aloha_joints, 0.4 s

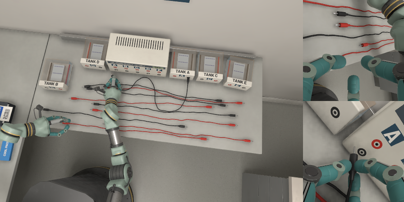R joints 47 -2 -33 62 17 -46 104, 775 19 47, 87 30 -40, 42 -86 27, 8, tips 0 -12 146, 9 5 146, -12 8 146. L joints 83 63 -92 131 72 -46 -140, 477 145 131, 48 -60 -64, 41 -50 77, 26, tips 0 21 147, 18 -10 147, -18 -10 146. Torso joints 311. Base. Camera 427 -304 1242, 24 7 -97, 29 -96 0
[1.441, 1.105, -1.602, 2.292, 1.264, -0.795, -2.443, 0.18, 0.000, 0.021, 0.147, 0.018, -0.010, 0.147, -0.018, -0.010, 0.146, 0.824, -0.039, -0.582, 1.085, 0.296, -0.796, 1.808, 0.06, 0.000, -0.012, 0.146, 0.009, 0.005, 0.146, -0.012, 0.008, 0.146, 0.311, 0.000, 0.000, 0.000]

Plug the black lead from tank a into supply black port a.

[1.441, 1.104, -1.602, 2.292, 1.263, -0.796, -2.442, 0.18, 0.000, 0.021, 0.147, 0.018, -0.011, 0.147, -0.019, -0.011, 0.146, 0.824, -0.097, -0.539, 0.998, 0.152, -0.753, 1.876, 0.00, 0.000, -0.005, 0.143, -0.001, 0.000, 0.141, -0.002, 0.001, 0.141, 0.311, 0.000, 0.000, 0.000]
